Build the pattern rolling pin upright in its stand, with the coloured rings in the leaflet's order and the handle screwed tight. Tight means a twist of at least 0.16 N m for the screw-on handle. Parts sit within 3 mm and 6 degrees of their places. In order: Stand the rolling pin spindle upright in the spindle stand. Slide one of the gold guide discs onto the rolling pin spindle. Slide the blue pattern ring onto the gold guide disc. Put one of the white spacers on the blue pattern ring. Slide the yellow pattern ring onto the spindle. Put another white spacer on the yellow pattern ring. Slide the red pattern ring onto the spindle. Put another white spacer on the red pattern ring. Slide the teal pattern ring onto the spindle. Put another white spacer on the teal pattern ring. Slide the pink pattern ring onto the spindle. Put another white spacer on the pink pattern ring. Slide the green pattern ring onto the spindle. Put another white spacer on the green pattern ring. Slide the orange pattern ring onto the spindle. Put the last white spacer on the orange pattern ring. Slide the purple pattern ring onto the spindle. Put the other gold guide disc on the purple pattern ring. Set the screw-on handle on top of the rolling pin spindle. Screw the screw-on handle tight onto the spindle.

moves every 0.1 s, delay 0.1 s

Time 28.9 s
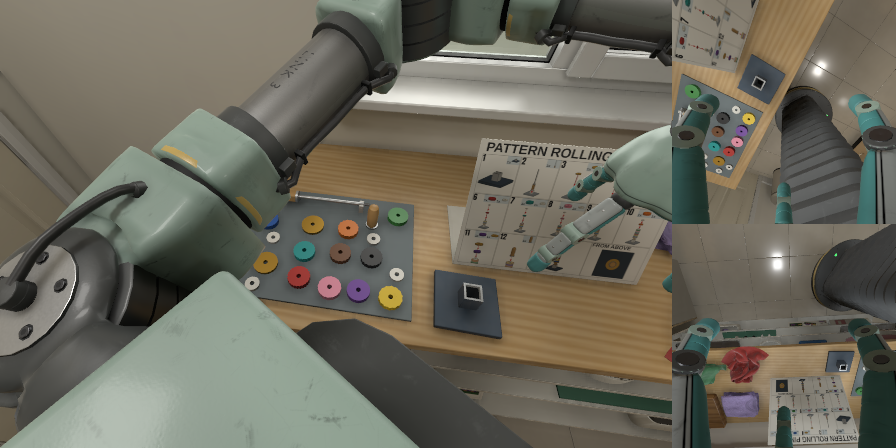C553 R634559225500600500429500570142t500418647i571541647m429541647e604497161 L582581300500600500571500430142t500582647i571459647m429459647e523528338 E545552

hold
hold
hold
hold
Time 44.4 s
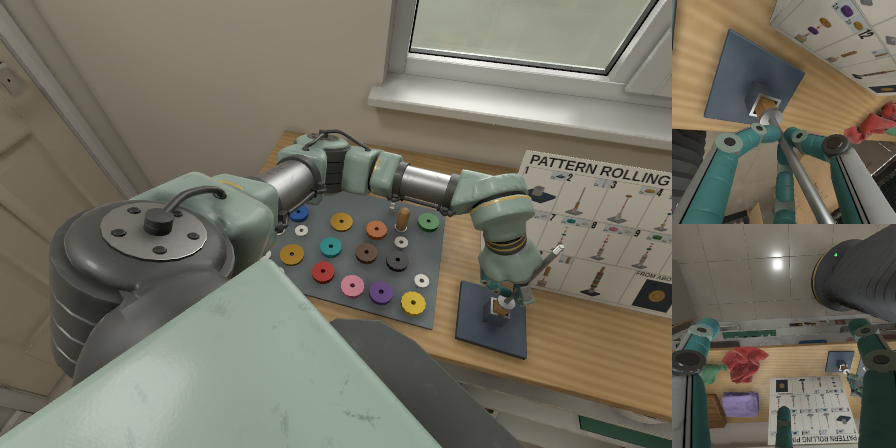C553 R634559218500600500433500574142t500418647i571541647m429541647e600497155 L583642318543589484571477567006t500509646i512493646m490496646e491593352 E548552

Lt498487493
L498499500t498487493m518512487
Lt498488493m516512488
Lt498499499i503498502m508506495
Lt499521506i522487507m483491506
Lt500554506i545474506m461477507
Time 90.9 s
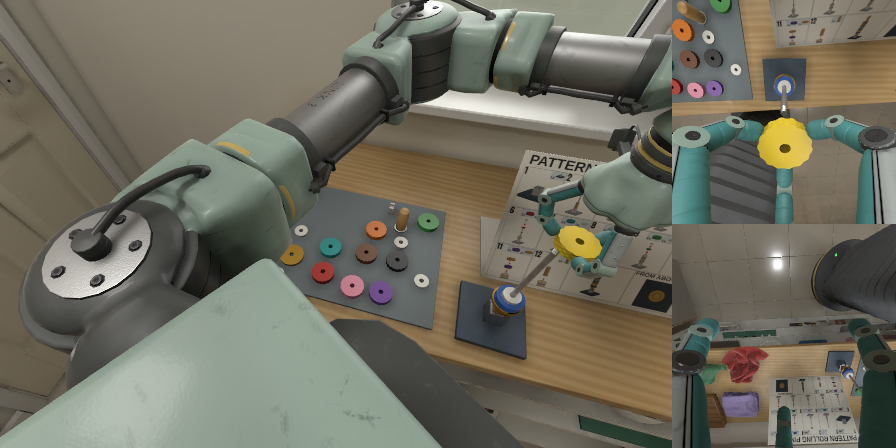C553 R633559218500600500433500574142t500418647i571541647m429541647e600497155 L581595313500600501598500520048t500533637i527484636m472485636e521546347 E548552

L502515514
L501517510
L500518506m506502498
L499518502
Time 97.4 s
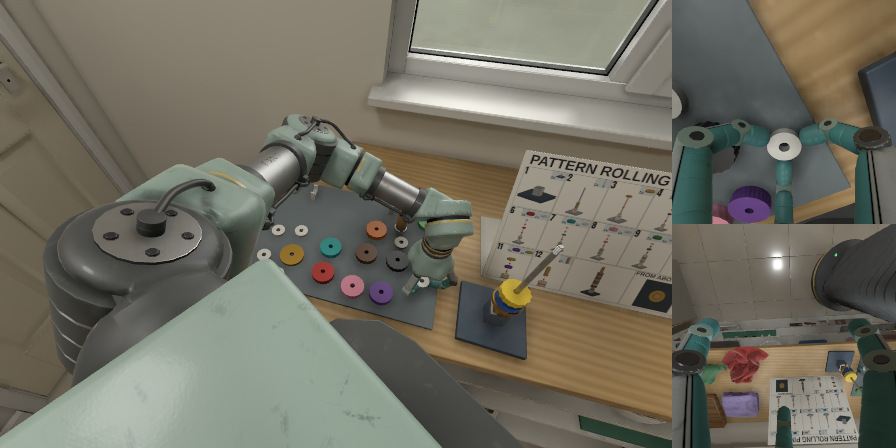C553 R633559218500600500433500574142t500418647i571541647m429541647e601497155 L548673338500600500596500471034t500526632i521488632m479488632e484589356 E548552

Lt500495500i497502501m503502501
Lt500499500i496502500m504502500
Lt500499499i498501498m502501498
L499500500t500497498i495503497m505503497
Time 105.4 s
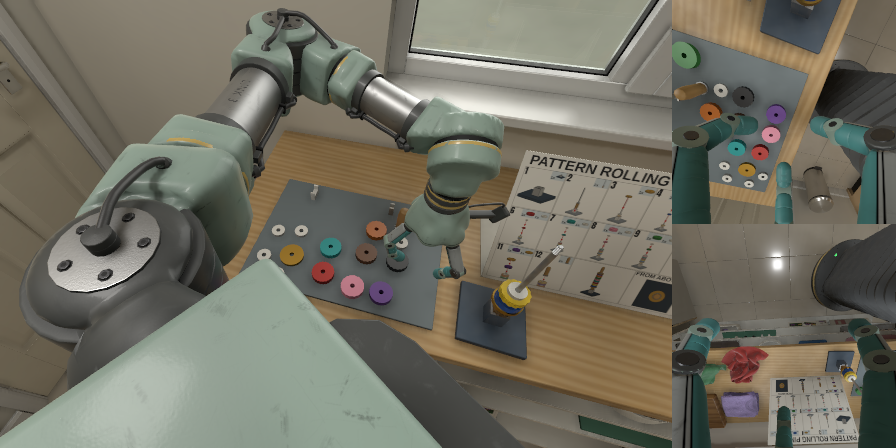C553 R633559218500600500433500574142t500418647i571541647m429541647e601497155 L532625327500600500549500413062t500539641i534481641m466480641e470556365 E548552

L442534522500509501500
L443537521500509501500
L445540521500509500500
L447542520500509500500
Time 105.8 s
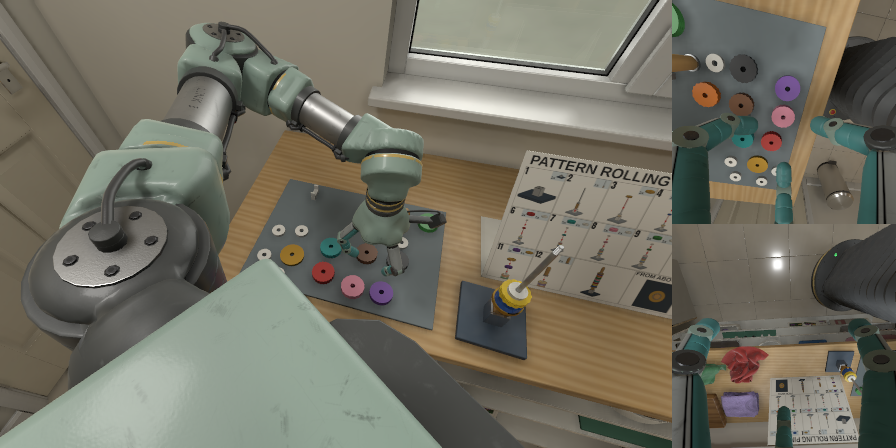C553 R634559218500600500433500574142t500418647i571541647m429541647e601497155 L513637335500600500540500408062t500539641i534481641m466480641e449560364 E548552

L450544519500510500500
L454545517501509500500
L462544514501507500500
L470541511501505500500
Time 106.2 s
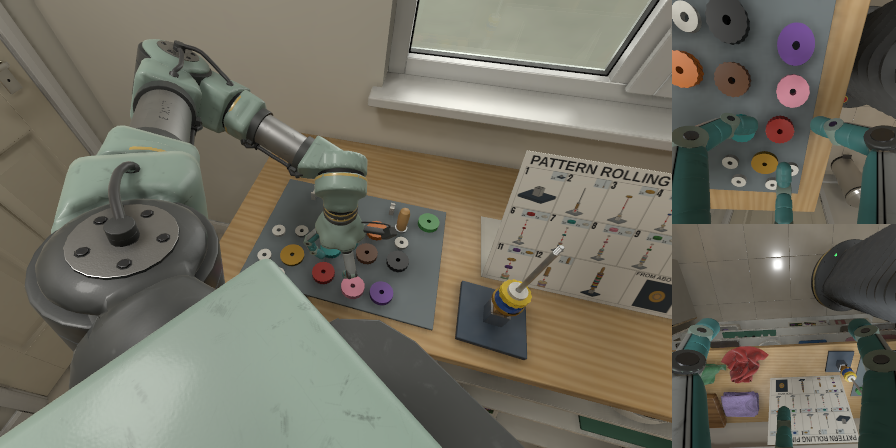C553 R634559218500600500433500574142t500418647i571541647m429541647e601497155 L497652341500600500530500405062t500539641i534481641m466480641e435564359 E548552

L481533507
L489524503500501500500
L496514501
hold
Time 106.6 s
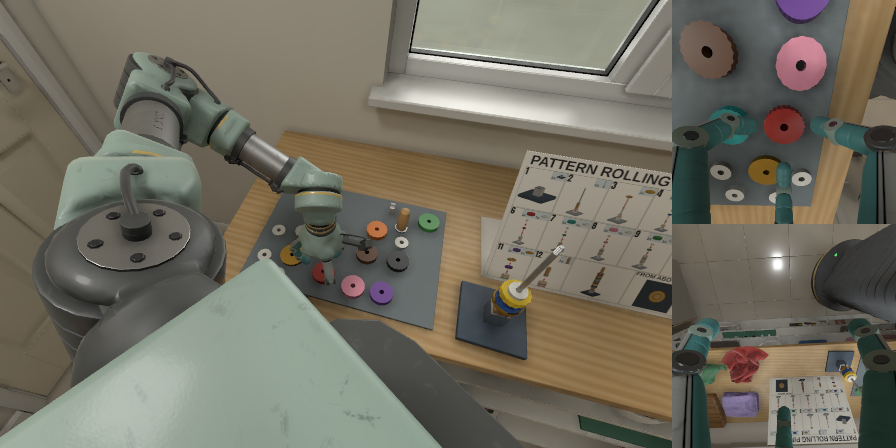C553 R634559218500600500433500574142t500418647i571541647m429541647e601497155 L491663343500600500527500404062t500539641i534481641m466480641e433567358 E548552

hold
L499499499
hold
hold
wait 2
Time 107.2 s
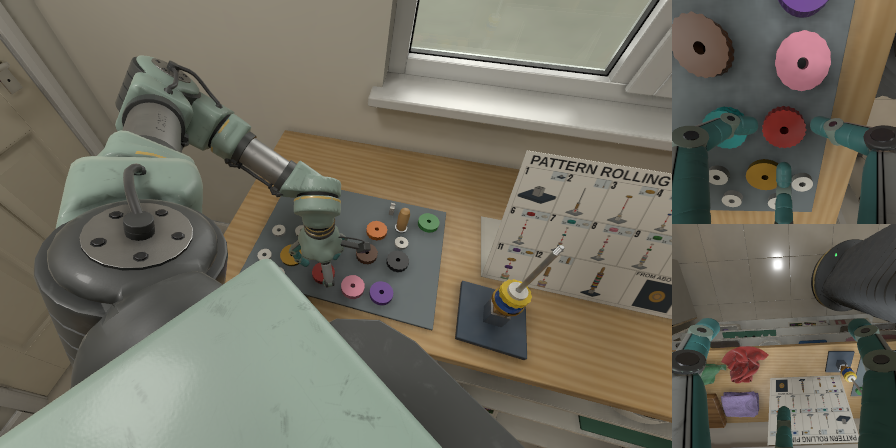C553 R634559218500600500433500574142t500418647i571541647m429541647e601497155 L491664344500600500527500404062t500539641i534481641m466480641e433567358 E548552

L500498499
hold
hold
L500499499
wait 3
L499505499
L499512498
L499516498
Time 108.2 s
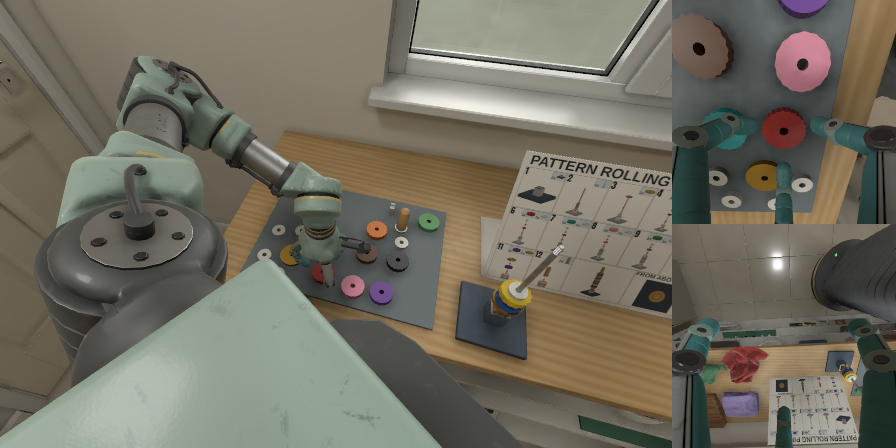C553 R634559218500600500433500574142t500418647i571541647m429541647e601497155 L491665343500600500527500404062t500539641i534481641m466480641e434568358 E548552

L500515499t500498497i497501496m503502496
L500512499t500497498i498501499m502501499
L500509499t500495499i494503499m506503499
L499506499t500498498i498501496m502501496
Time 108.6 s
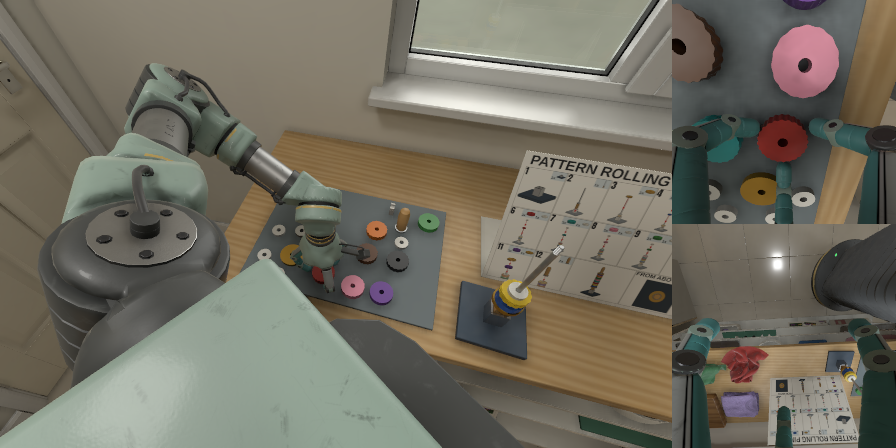C553 R634559218500600500433500574142t500418647i571541647m429541647e601497155 L491670343500600500527500404058t500537639i532482639m468482639e435570358 E548552

L499504499t500498498i500500499m500500499
Lt500499501i498501499m502502499
L499501500t500496500i493504497m507504497
Lt500495499i492505496m508505496
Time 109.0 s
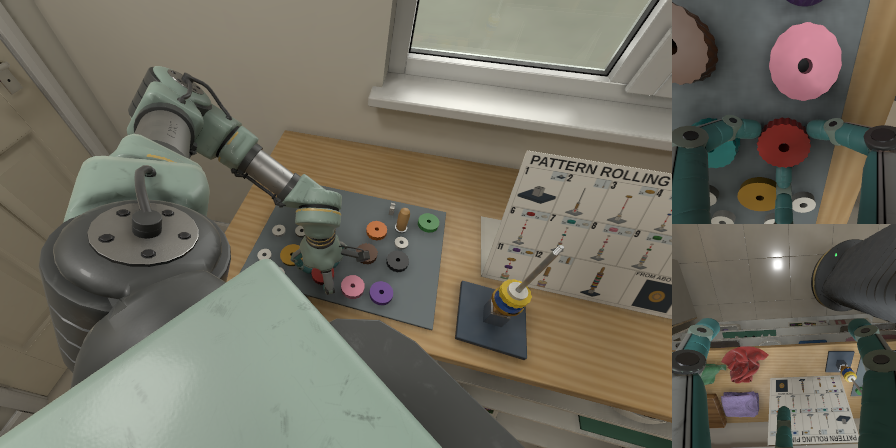C553 R634559218500600500433500574142t500418647i571541647m429541647e601497155 L491671343500600500527500404051t500534638i528483637m471484638e436571359 E548552

Lt500495497i493504496m507504496
Lt500495497
Lt500495498
hold
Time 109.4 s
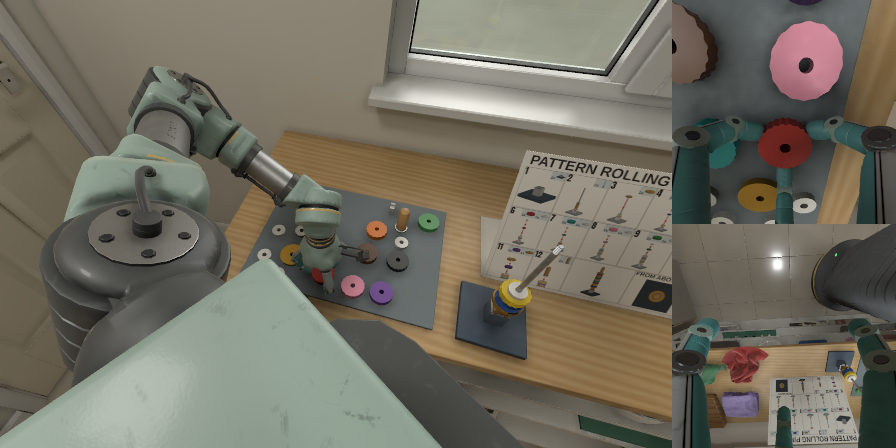C553 R634559218500600500433500574142t500418647i571541647m429541647e601497155 L491672343500600500527500404049t500534637i527484636m472485636e436571358 E548552

hold
L500493499
L500486499
L504474498
L509464497
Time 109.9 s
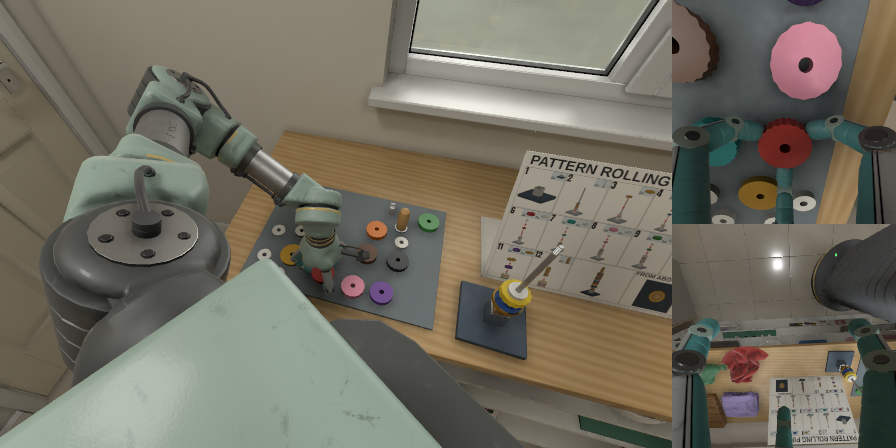C553 R634559218500600500433500574142t500418647i571541647m429541647e601497155 L491670343500600500527500404049t500533637i527484636m472485636e435570358 E548552

L521456493
L532452489
L542450487
L546450486
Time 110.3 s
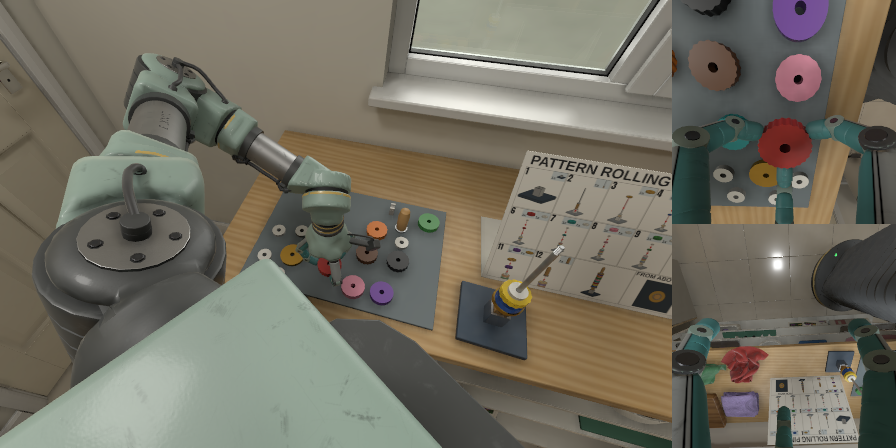C553 R634559218500600500433500574142t500418647i571541647m429541647e601497155 L499656341500600500527500404049t500533637i527484636m472485636e440566361 E548552

L548450485e548484513
L547450485e549480512
L547449485
L546449485
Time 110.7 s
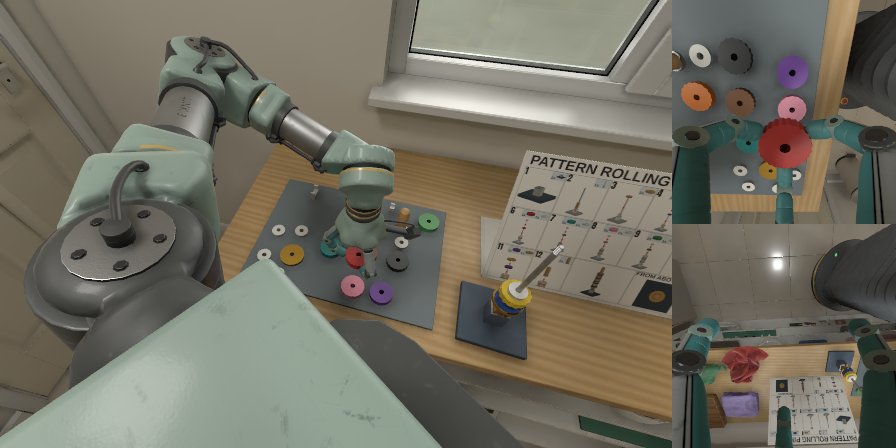C553 R634559218500600500433500574142t500418647i571541647m429541647e601497155 L514640337500600500527500404049t500533637i527484636m472485636e454560365 E548552

L547449485
L547450485
L547450485
L547450485
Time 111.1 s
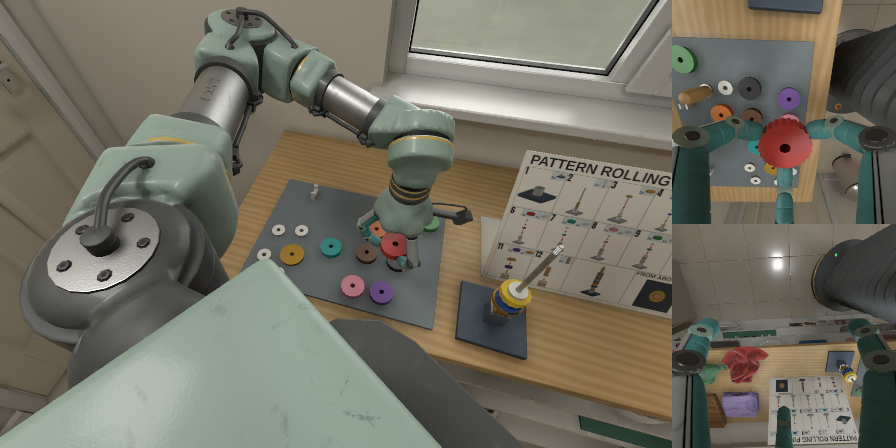C553 R634559218500600500433500574142t500418647i571541647m429541647e601497155 L530623332500600500527500404049t500533637i527484636m472485636e471552366 E548552

L548451485
L549452484
L551456484
L553460483
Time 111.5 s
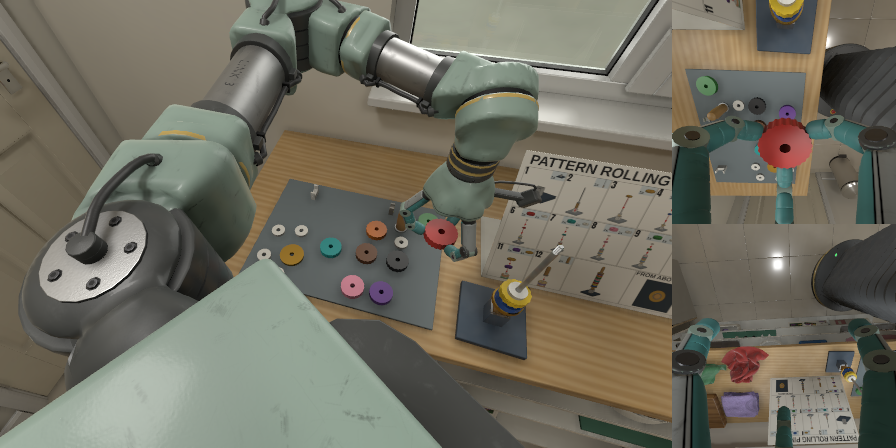C553 R633559218500600500433500574142t500418647i571541647m429541647e601497155 L546607327500600500527500404049t500533637i527484636m472485636e488542362 E548552

L553468483
L552474484
L550481485i495504498m506502498
L547486486
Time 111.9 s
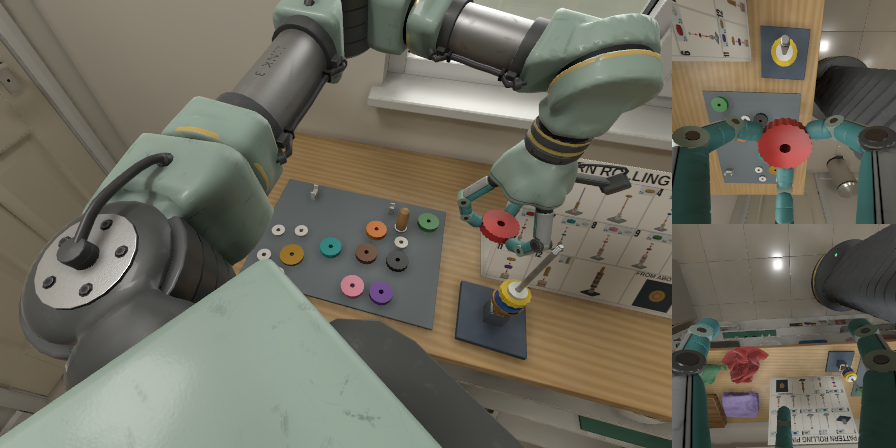C553 R633559218500600500433500574142t500418647i571541647m429541647e600497155 L564597322499600500527500404049t500533637i527484636m472485636e504536356 E548552

L538492488
L527496491
L514498495
hold
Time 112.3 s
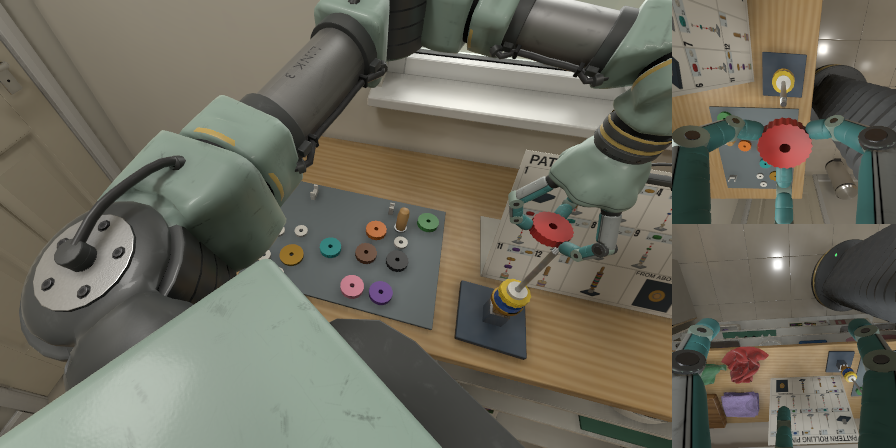C553 R633559218500600500433500574142t500418647i571541647m429541647e600497155 L576595318499600500527500404049t500533637i528485636m472484636e514534350 E548552

hold
hold
hold
hold
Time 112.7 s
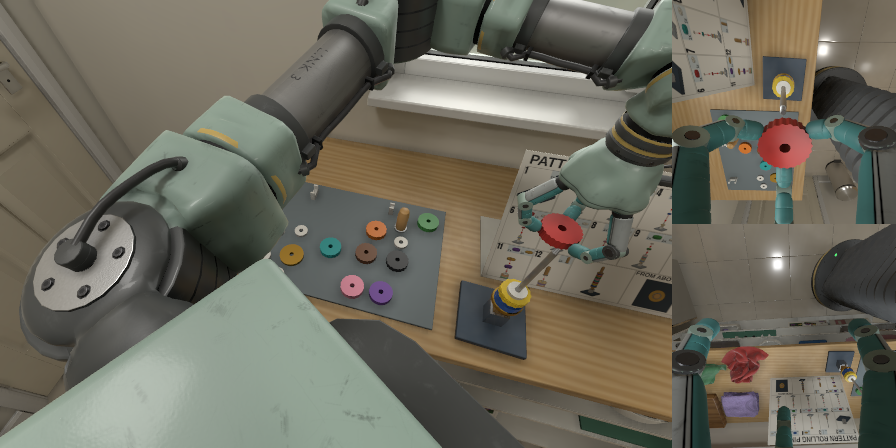C553 R633559218500600500433500574142t500418647i571541647m429541647e600497155 L578595318500600500527500404049t500534637i528485636m472484636e514534350 E548552

hold
L498499500
L497499501
hold
hold
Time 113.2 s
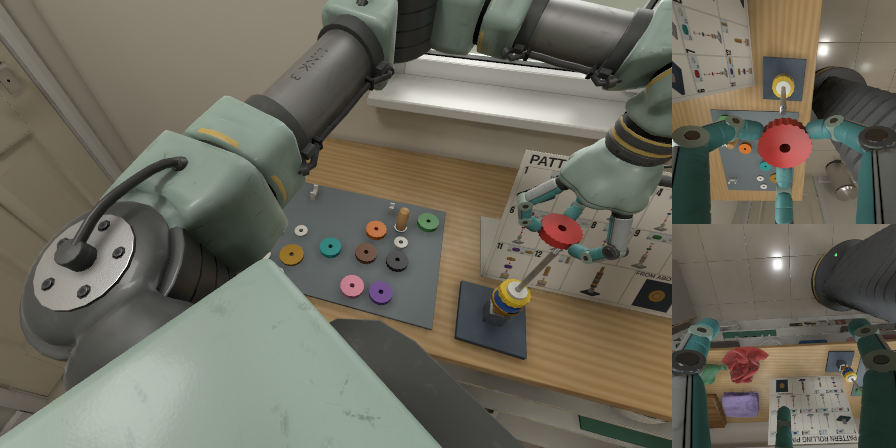C553 R633559218500600500433500574142t500418647i571541647m429541647e600497155 L577595318500600500527500404049t500534637i528485636m472484636e514534350 E548552

L498499500
Li494503498m505503498
hold
hold
L503502499
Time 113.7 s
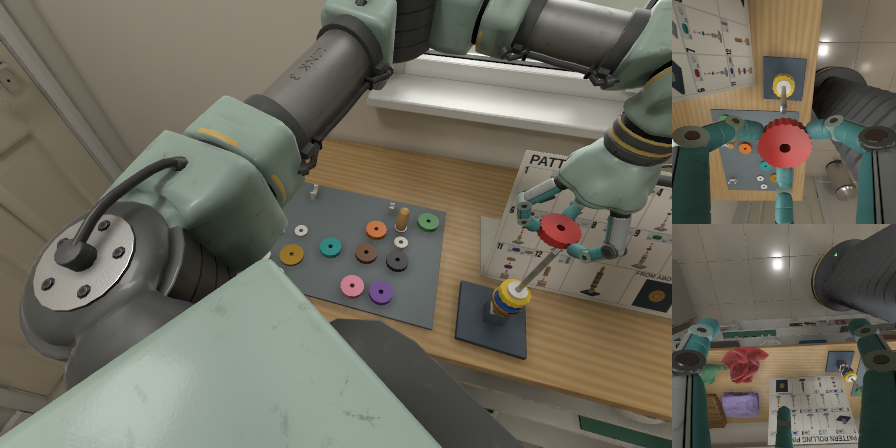C553 R633559218500600500433500574142t500418647i571541647m429541647e600497155 L577595318500600500527500404049t500534637i528484636m472485636e514534350 E548552

L507506498
L512511497
L513514497
L510517498
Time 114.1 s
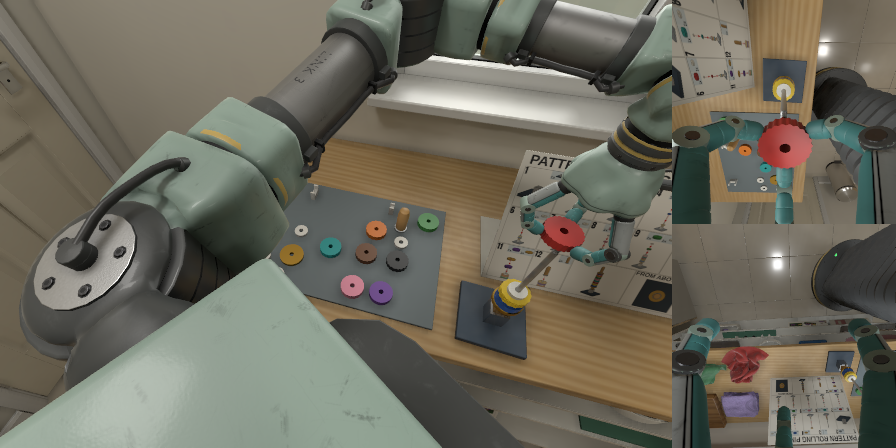C553 R633559218500600500433500574142t500418647i571541647m429541647e600497155 L580597318500600500527500404049t500533637i528484636m472485636e517537348 E548552

L505518499
L500519500501500499500
L498520500
L497524500
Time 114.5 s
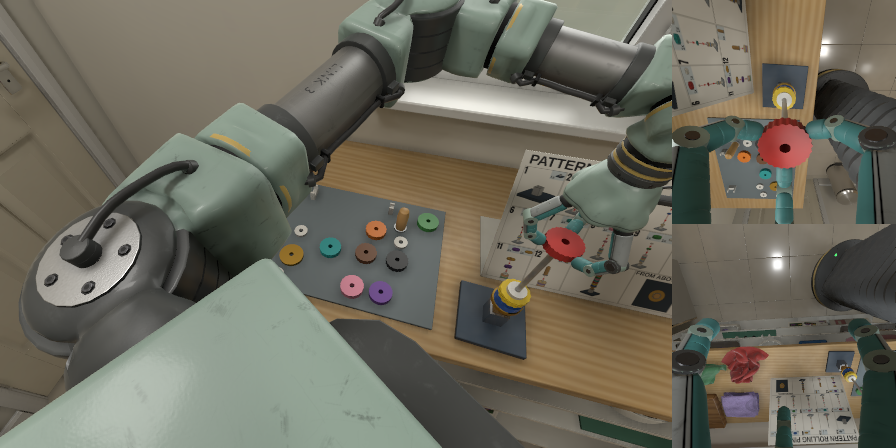C553 R633559218500600500433500574142t500418647i571541647m429541647e600497155 L582604317500600500527501404049t500533637i528484636m472485636e519541348 E548552

L498531500
L499539500
L499544499
L498539500e502530499
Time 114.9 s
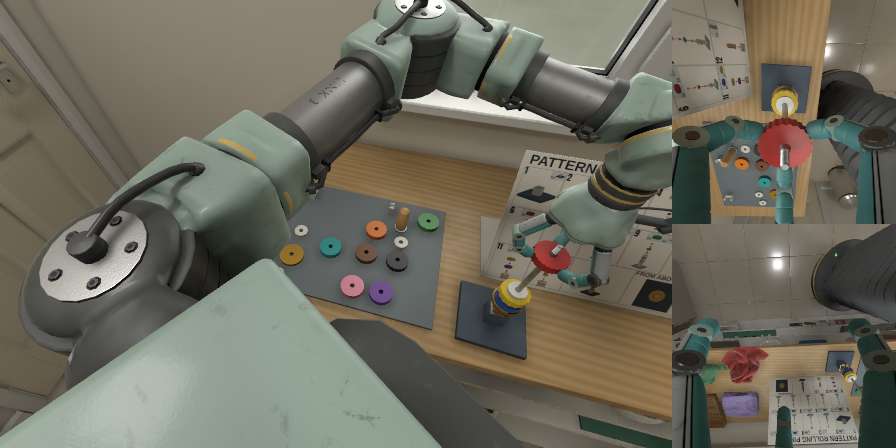C553 R633559218500600500433500574142t500418647i571541647m429541647e600497155 L583615318500600501527501404049t500533637i528484636m472485636e520548348 E548552

L498529499t500494497i496502499m504502499e503525498
L498515500t500498500i499501500m501501500
Lt500501501i501500501m499500501
Lt500503504i502499503m498499503
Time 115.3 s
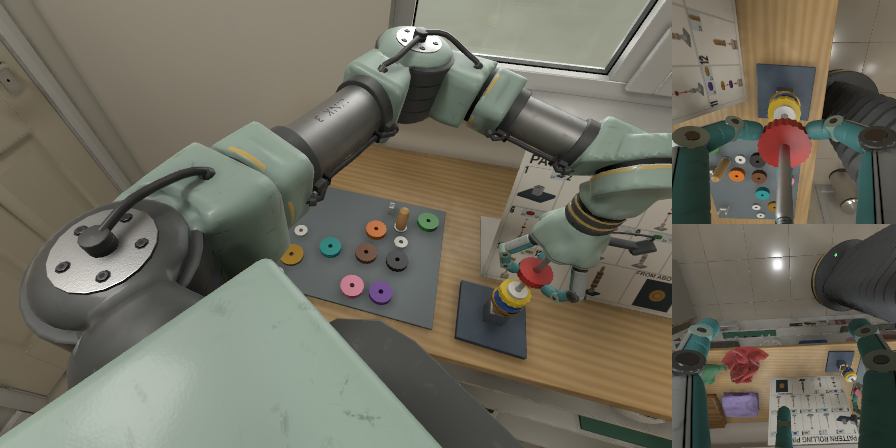C553 R633559218500600500433500574142t500418647i571541647m429541647e600497155 L582624317500600501527501404049t500533637i528484636m472484637e520554348 E548552

Lt500502502
hold
Lt500501500i501500500m500499500
Li501499500m499499500
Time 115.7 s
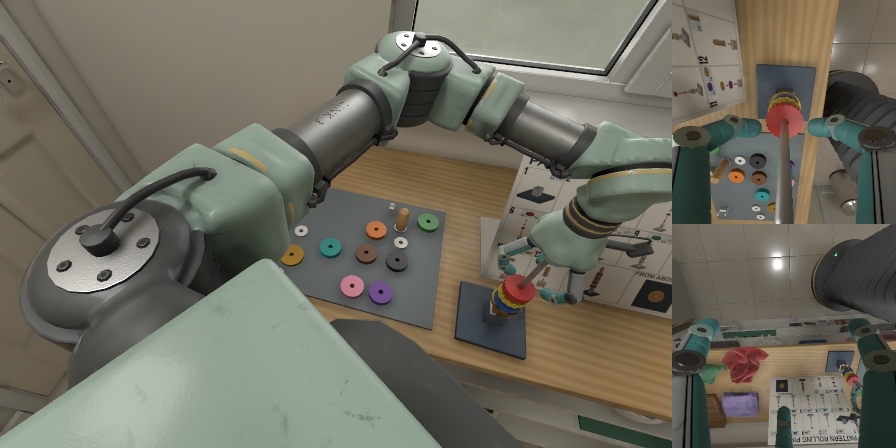C553 R633559218500600500433500574142t500418647i571541647m429541647e600497155 L582625317500600501527501404054t500536640i530483639m470483639e520555348 E548552

L498499500i502499500
Lt500501499m498499500
hold
Li501499500
hold
L496497501
L491495503
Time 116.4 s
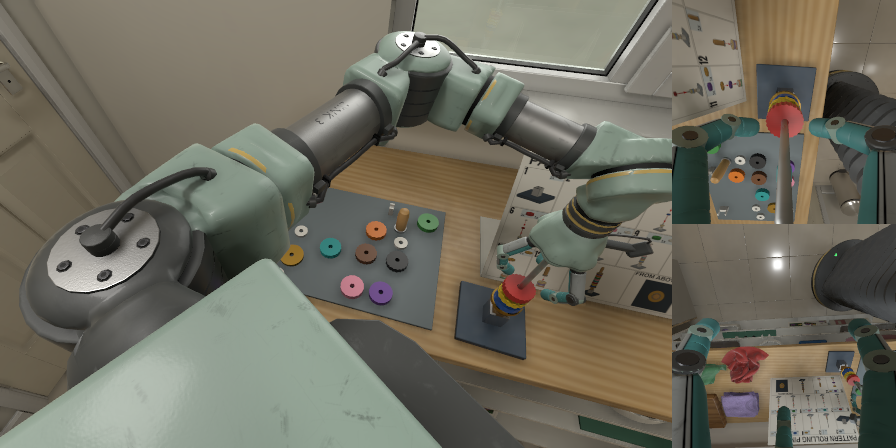C553 R633559218500600500433500574142t500418647i571541647m429541647e600497155 L582625317500600501527501404058t500537639i532481639m468482639e519555348 E548552

L482489508
L470482514
L458478520t500496496i496502494m504502494
L448479524t500495494
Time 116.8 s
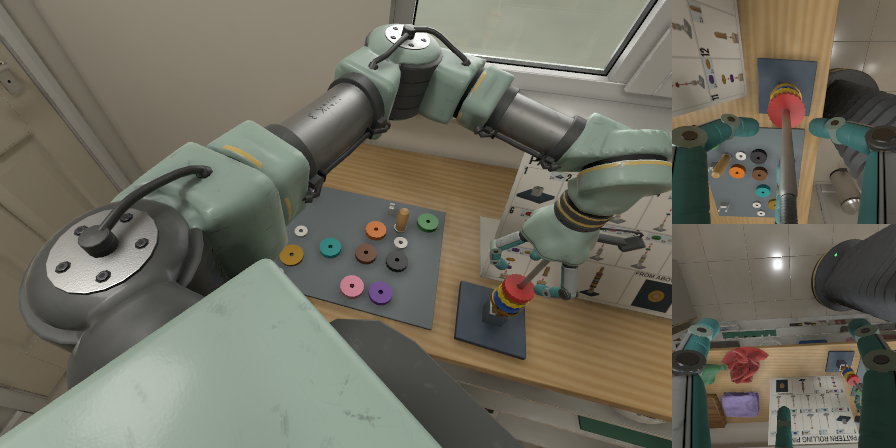C553 R633559218500600500433500574142t500418647i571541647m429541647e600497155 L578622319500600501527501404059t500537639i532481639m468482639e515553351 E548552

L441488527i496502495m504502495
L439500528i497502498m503502498
L439512528
L439519528499500501500t500499499
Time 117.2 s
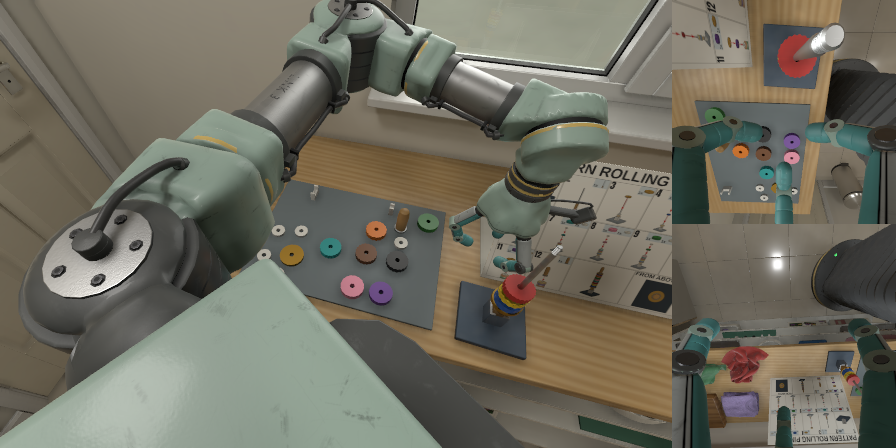C553 R633559218500600500433500574142t500418647i571541647m429541647e601497155 L558618329501600501527501404047t500532633i527484633m473485633e493550361 E548552

L439522528t500498500
L440523528t500500502i497502499m503501499
L440522528t500498500i494503497m506503497
L440523528t500501500i499501499m501501499
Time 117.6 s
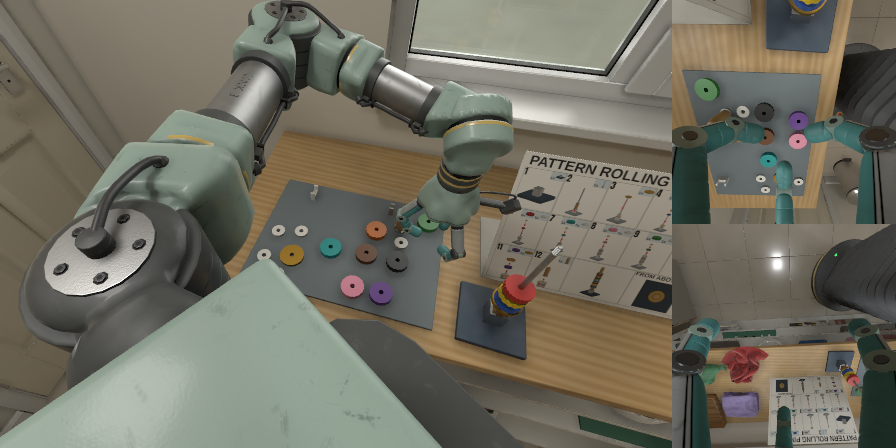C553 R633559218500600500433500574142t500418647i571541647m429541647e601497155 L539626338500600500527500404044t500532634i525486632m475486633e472553365 E548552

L440522528t500497498i498501499m502502499
L440523527t500499499i503498501m497498501
L440522527
L440523527
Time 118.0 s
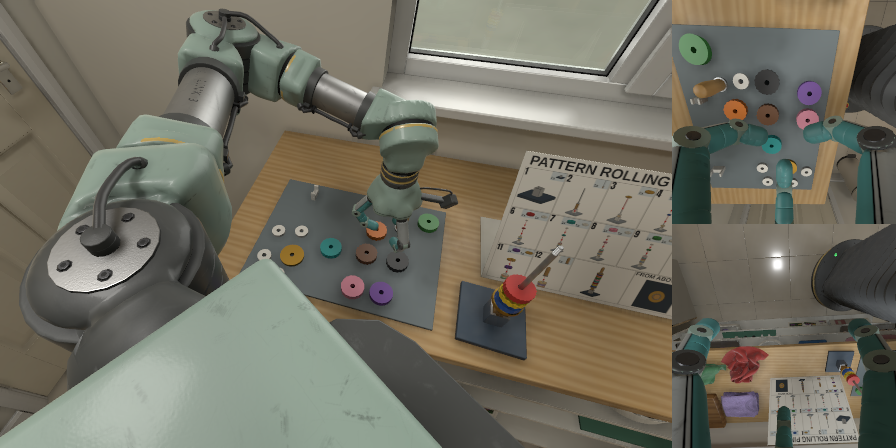C553 R634559218500600500433500574142t500418647i571541647m429541647e601497155 L519634347500600500527500404040t500530632i524486631m476487632e451556364 E548552

L440522527
L440523527i501500501
L440522528
L440523528
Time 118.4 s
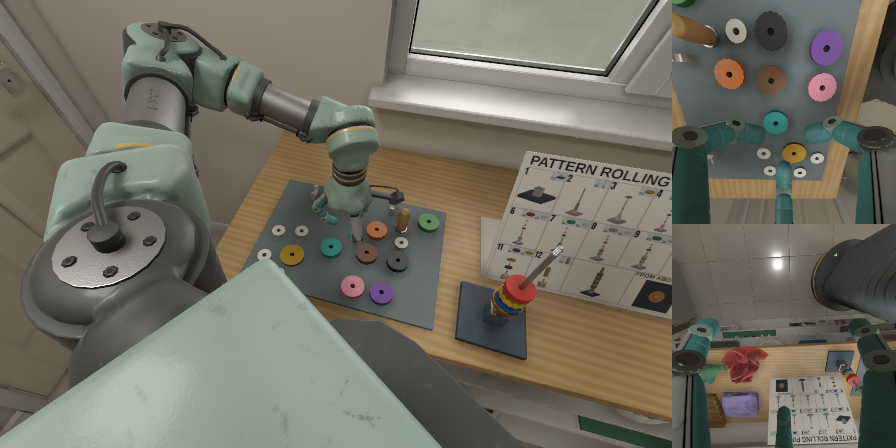C553 R634559218500600500433500574142t500418647i571541647m429541647e601497155 L500641356500600500527500404043t500530632i526485632m475485632e432558359 E548552

L440522528
L441523527
L442523526
L444525525
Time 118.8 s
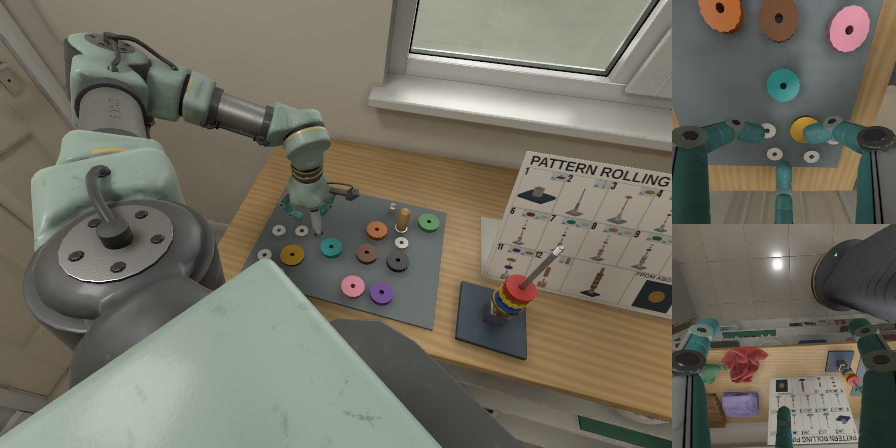C553 R634559218500600500433500574142t500418647i571541647m429541647e601497155 L483648365500600500527500404043t500530632i526485633m475485632e421558353 E548552

L449527523
L458529519
L470527514
L482523508
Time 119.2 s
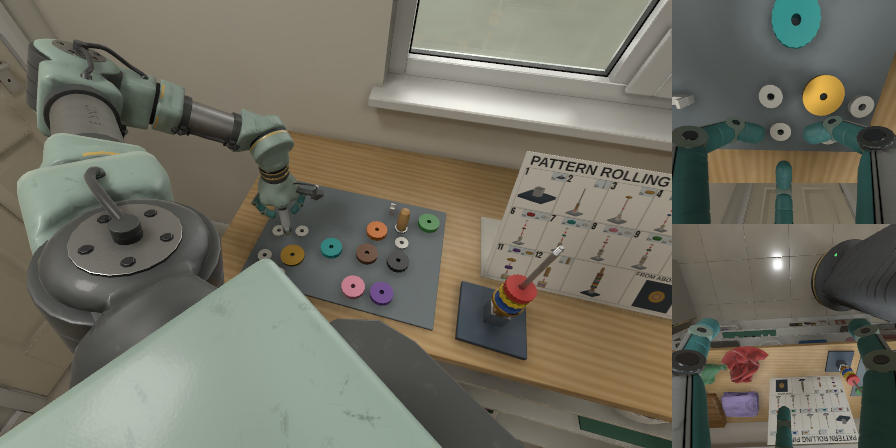C553 R634559218500600500433500574142t500418647i571541647m429541647e602497155 L464659373500600500527500404043t500530632i526485633m475485632e413558349 E548552

L491516503
hold
L499502499
hold
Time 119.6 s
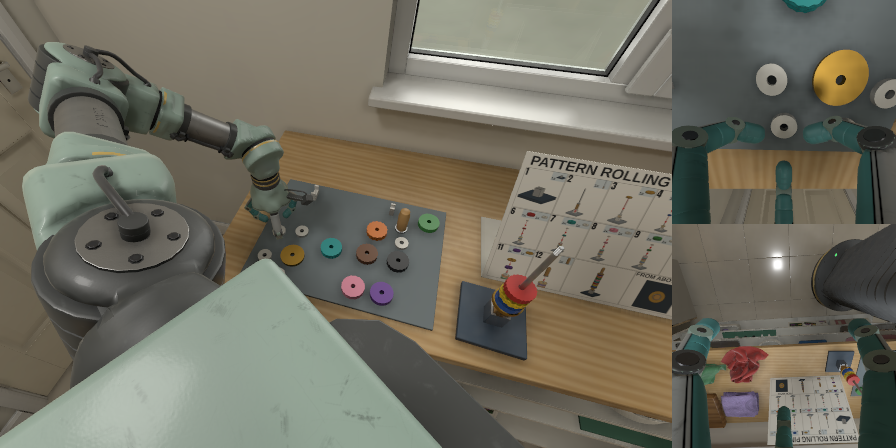C553 R634559218500600500433500574142t500418647i571541647m429541647e601497155 L461664375500600500527500404043t500530632i526485633m475485632e414559349 E548552

hold
hold
L500499499
L501499499
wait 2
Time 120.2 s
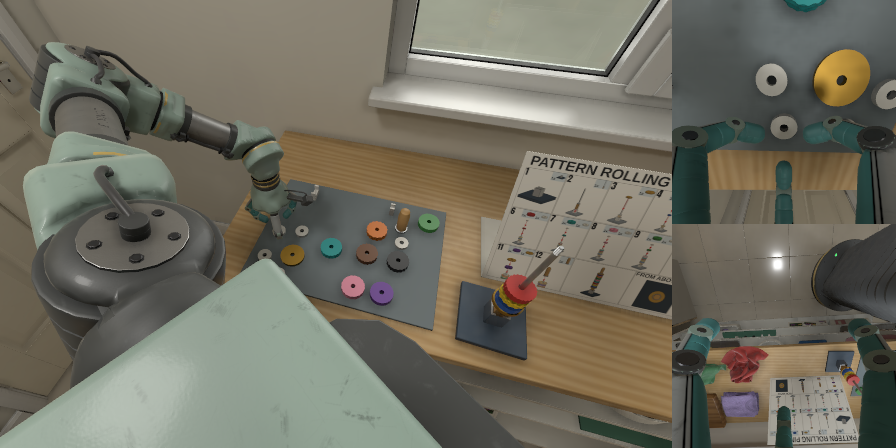C553 R634559218500600500433500574142t500418647i571541647m429541647e601497155 L461665375500600500527500404043t500530632i526485633m475485632e415559349 E548552

L500498498
hold
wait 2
L499507499
L499515499t500499500
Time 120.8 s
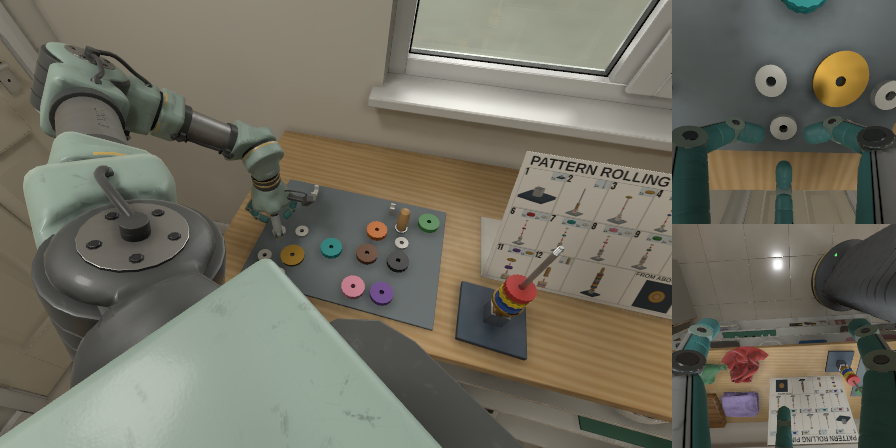C553 R634559218500600500433500574142t500418647i571541647m429541647e601497155 L461664375500600500527500404043t500530632i526485633m475485632e415559349 E548552

L499520499t500497499i496502498m503502499
L499520499t500496501i497502500m502502501
L499516499t500498500i498501499m502501500
L499512499t500497499i496502498m504502498
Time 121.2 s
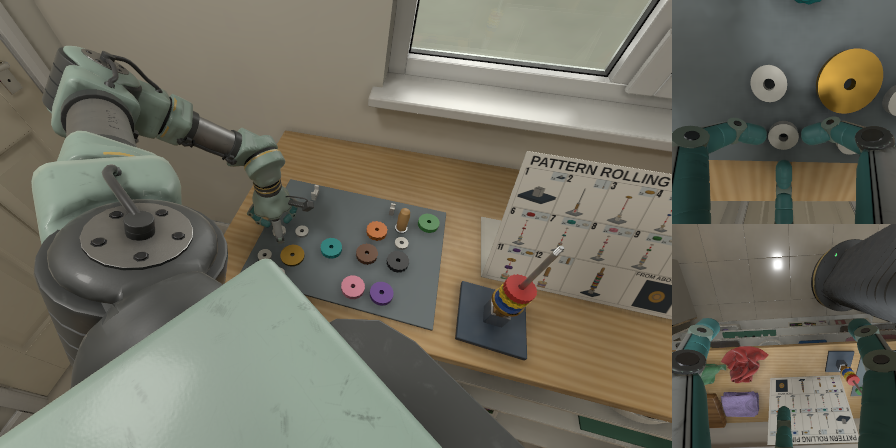C553 R634559218500600500433500574142t500418647i571541647m429541647e601497155 L461670375500600500527500404039t500527632i524486632m476486632e417561351 E548552

Lt500500499i499500500m501501500
Lt500498499i497502499m503502499
L500499499500500500500t500500501i500500501m500500501
Lt500498500i497502499m503502499
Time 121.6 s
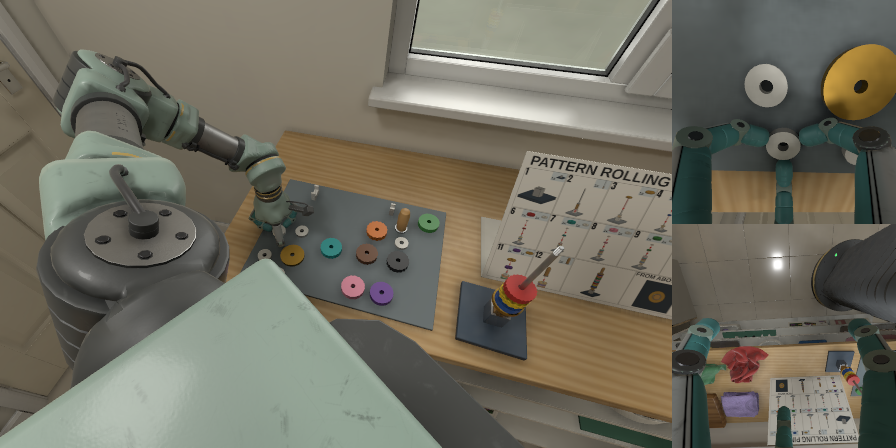C553 R634559218500600500433500574142t500418647i571541647m429541647e601497155 L461674375500600500527500404033t500525631i521488631m479488632e419563352 E548552

Lt500496501i497502501m503502501
hold
Lt500501501i501499501m500499501
Lt500499499i498501498m503501498
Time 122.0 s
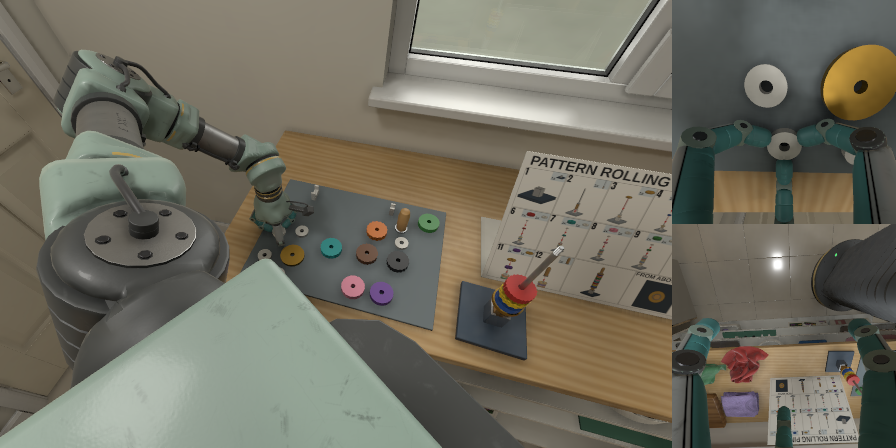C553 R634559218500600500433500574142t500418647i571541647m429541647e601497155 L461673375500600500527500404029t500523633i520489632m480489633e419563352 E548552

Lt500497497i495503496m505503496
Lt500495497i493504496m506504496
Lt500496498i494503497
Lt500495498i494504497m506504497
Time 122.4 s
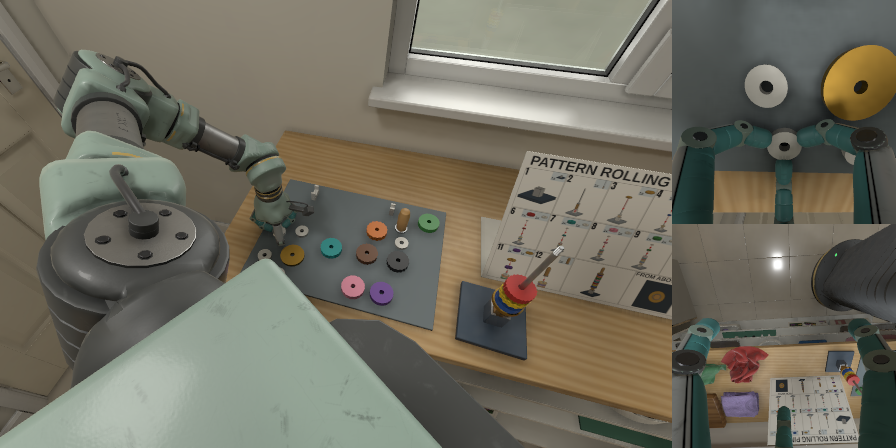C553 R634559218500600500433500574142t500418647i571541647m429541647e601497155 L461674375500600500527500404028t500523632i519489631m481489631e419563352 E548552

hold
hold
L500492499
L501484498
